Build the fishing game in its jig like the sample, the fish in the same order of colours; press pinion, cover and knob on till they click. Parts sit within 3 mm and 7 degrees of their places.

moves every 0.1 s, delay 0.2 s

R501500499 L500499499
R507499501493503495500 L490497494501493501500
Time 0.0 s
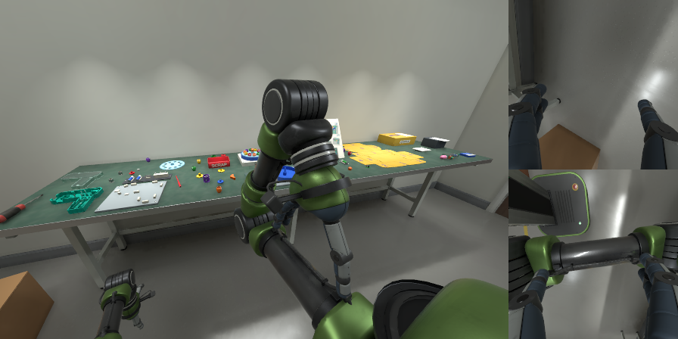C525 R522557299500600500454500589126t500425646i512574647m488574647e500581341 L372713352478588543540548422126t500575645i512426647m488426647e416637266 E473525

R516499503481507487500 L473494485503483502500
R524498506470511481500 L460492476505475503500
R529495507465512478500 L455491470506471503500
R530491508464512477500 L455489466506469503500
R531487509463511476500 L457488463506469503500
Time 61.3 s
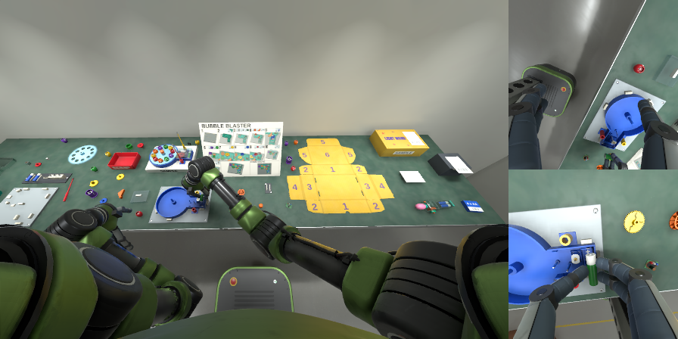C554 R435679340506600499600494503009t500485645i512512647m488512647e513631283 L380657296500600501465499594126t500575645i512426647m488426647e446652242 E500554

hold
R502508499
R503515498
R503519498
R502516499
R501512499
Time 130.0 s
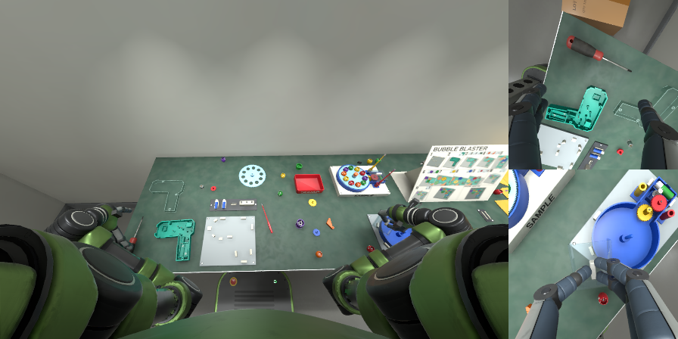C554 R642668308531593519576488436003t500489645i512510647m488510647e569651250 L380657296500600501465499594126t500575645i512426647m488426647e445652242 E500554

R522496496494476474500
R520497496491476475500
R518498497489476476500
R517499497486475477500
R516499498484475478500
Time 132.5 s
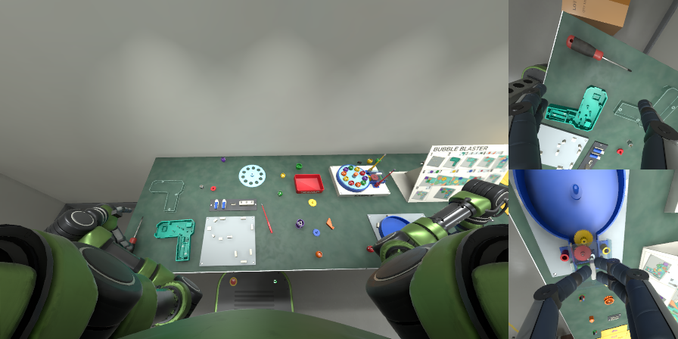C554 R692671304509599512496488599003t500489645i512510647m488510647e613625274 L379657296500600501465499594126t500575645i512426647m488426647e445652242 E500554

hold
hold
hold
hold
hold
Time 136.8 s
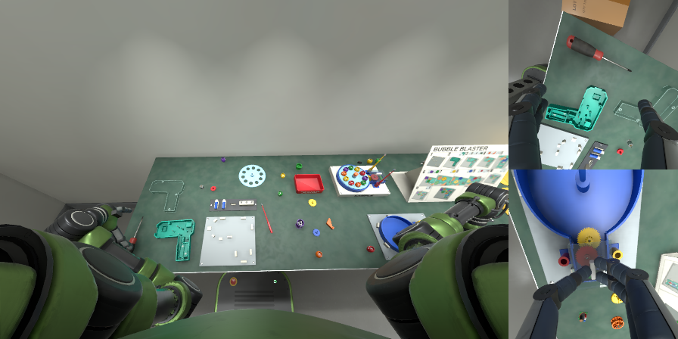C554 R694681303500600509497491600003t500489645i512510647m488510647e617621275 L379657296500600501465499594126t500575645i512426647m488426647e445652242 E500554

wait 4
Rt500505498i500496498m500497499
Rt500501500i500499500m500499500
Rt500498500i500501500m500501500
Rt500497500i500503500m500503500
Rt500496500i500504500m500504500
Rt500495500i500506500m500505500
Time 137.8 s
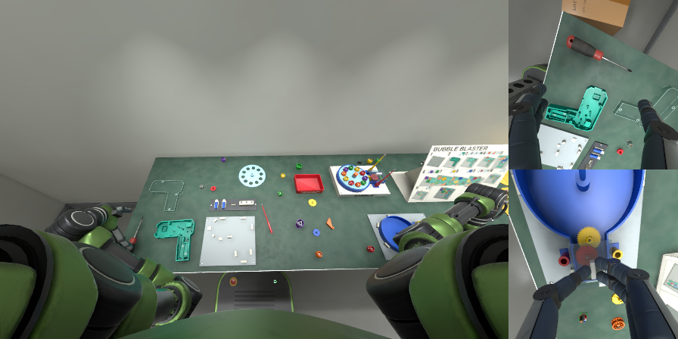C554 R694681303500600509497491600007t500487646i512511648m488511647e617621276 L379657296500600501465499594126t500575645i512426647m488426647e445652242 E500554

Rt500497500i500505499
Rt500498500i500503499
Ri500501499
hold
Rm500500499
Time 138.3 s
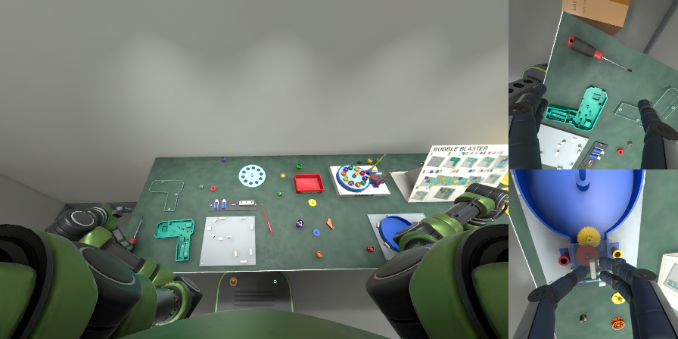C554 R694681303500600509497491600016t500483645i512517646m488516646e617621276 L379657296500600501465499594126t500575645i512426647m488426647e445652242 E500554

hold
Rt500499500
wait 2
R499488499t500490500i500508500m500509500
R498477500500499498500t500488500
R491468503502496492500t500492500
R482465505505493485500t500498500
R468471509507492481500t500501500
R454481515508493481500
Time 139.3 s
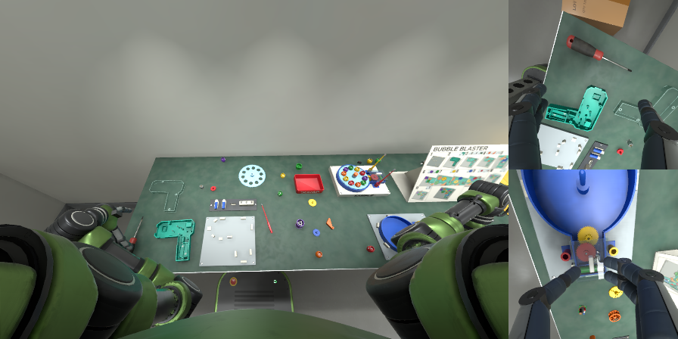C554 R693674304505599511493490599035t500472645i512524646m488524646e611627274 L379657296500600501465499594126t500575645i512426647m488426647e445652242 E500554

R442493520508495483500
R437499523510497485500
R436502524511500487500
R436502524513501490500
R436503523515503492500
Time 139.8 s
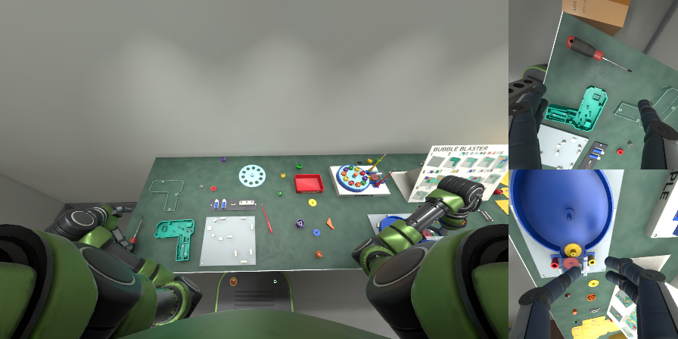C554 R672668312529592524481481596034t500473645i512525646m488525646e585644266 L379657296500600501465499594126t500575645i512426647m488426647e445652242 E500554

R437503523517504494500
R437503523519506497500
R438503523522508500500
R438503523524510505500
R439503523525512509500
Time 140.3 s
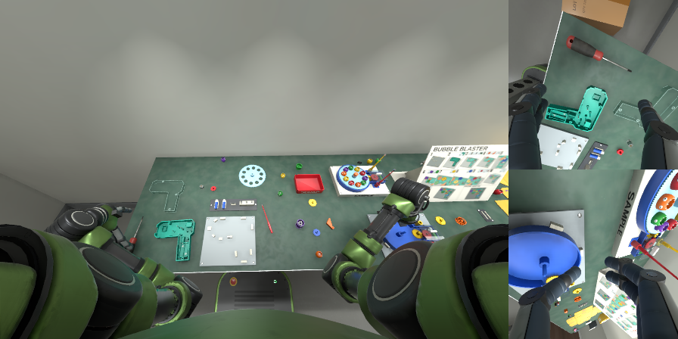C554 R645669323541580543484460590034t500473645i512525646m488525646e565651254 L380657296500600501465499594126t500575645i512426647m488426647e445652242 E500554

R440503523525515514500
R441503523524517518500
R444503523522518522500
R446502522520518526500
R448502521516519528500
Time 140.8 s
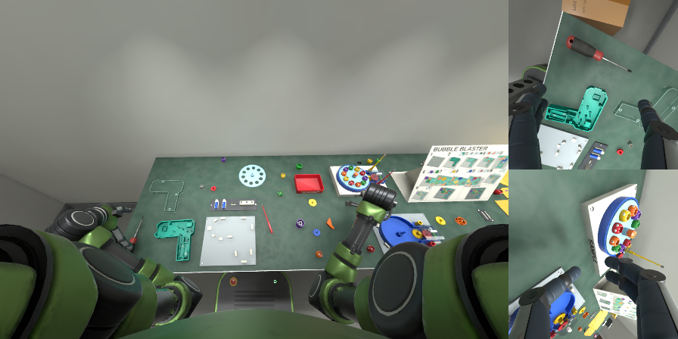C554 R618670334540568561512430570034t500473645i512525646m488525646e555652243 L380657296500600501465499594126t500575645i512426647m488426647e445652242 E500554

R448501522513519530500
R447501523509518531500
R445501524505517532500
R443501525501516532500
R442501526496515530500
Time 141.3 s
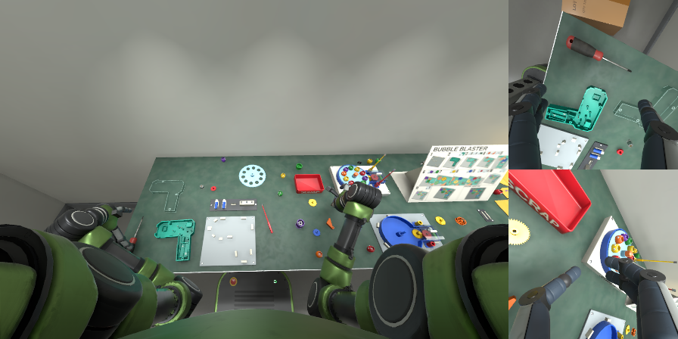C554 R594671343530570565559433545034t500473645i512525646m488525646e555652243 L380657296500600501465499594126t500575645i512426647m488426647e445652242 E500554

R441501527492513527500
R440501527489510524500
R440501527487507520500
R440501528485505516500
R440500528484503512500
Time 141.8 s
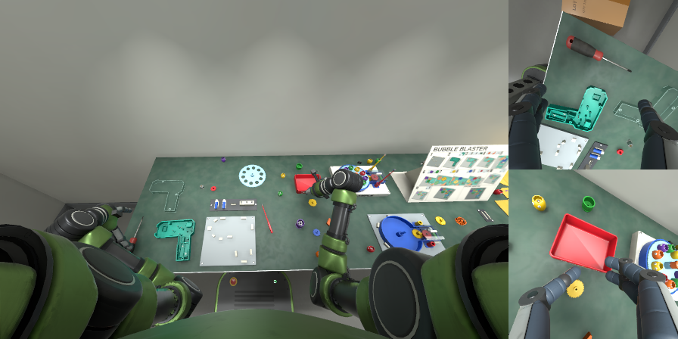C554 R568672354511584552588467533034t500473645i512525646m488525646e558651255 L380657296500600501465499594126t500575645i512426647m488426647e445652242 E500554

R439500528483502509500
R438501527483501506500
R438501527483500503500
R438501527483498500500
R438500527483497498500
